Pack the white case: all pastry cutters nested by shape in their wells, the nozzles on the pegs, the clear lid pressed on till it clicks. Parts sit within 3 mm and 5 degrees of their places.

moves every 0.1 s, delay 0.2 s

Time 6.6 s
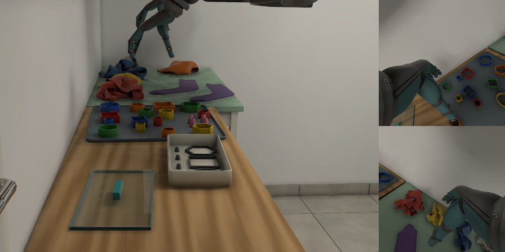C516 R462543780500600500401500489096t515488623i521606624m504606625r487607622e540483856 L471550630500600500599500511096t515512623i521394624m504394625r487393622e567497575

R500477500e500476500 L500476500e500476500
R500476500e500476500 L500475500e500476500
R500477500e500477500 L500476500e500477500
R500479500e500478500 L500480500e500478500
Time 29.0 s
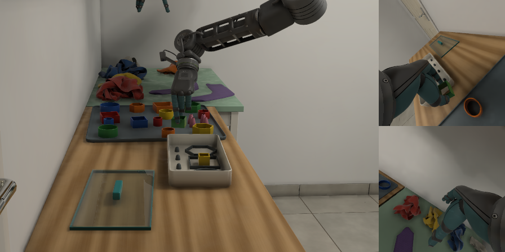C516 R462527780500600500401500489096t515488623i521606624m504606625r487607622e540465856 L495593591500600500509500600020t515479624i515431625m507455563r490458556e576507588

L521500446500493499500e508471483
L520500447500494499500
L519501447500494500500
L519503450499494500500
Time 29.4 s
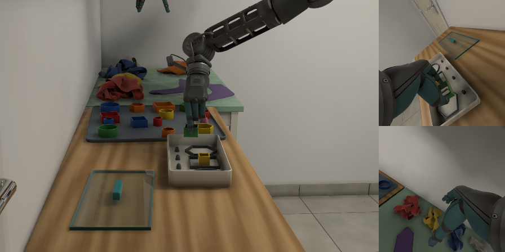C516 R462527780500600500401500489096t515488623i521606624m504606625r487607622e540465856 L502593572500600500501500600020t515479624i515431625m507455563r490458556e579498583

L515506461499495500500
L509509476500497500500
L504507490
hold
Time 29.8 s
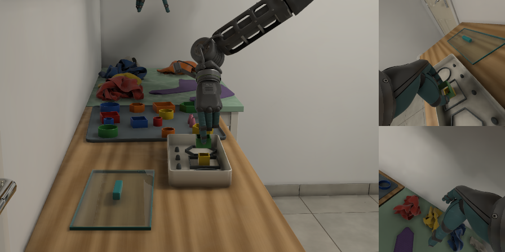C516 R462527779500600500401500489096t515488623i521606624m504606625r487607622e540465856 L510594554500600500494500600020t515479624i515431625m507455563r490458556e581491580

hold
L500500500
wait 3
L499503499500499500500
L499507498
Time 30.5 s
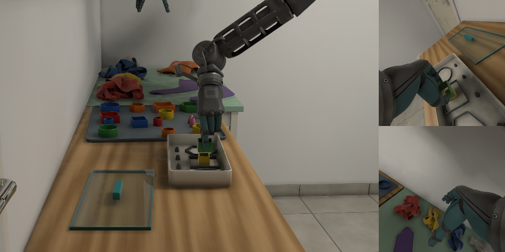C516 R462527780500600500401500489096t515488623i521606624m504606625r487607622e540465856 L510596553500600500493500600020t515479624i515431625m507455563r490458556e581492580

L499515499
L500520500
L500520501
L500515500
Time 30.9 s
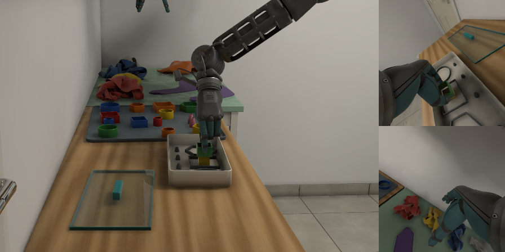C516 R462527780500600500401500489096t515488623i521606624m504606625r487607622e540465856 L510601553500600501492499600020t515479624i515431625m507455563r490458556e581497582

L500510500
L500506499
hold
hold
